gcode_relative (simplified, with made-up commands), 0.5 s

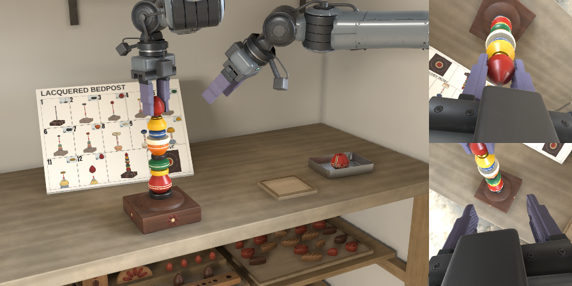R 440 11 321, 57 42 -71, 59 -81 -1, 72. L 544 122 276, 0 0 -100, -38 93 0, 36. Base. Camera -583 509 566, 86 -41 -30, -43 -90 -2

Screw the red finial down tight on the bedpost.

T2 G91 G1 X0.6 Y0.2 Z-0.1 A-0.1 B-0.1 C-17.3 S25.9
